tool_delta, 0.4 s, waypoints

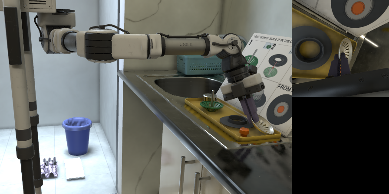R 324 295 837, 37 89 -26, 74 -45 -49, 4. Base. Camera 1196, 1 28 96, 100 -4 0

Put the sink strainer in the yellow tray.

R499501500500500500520 B500500500
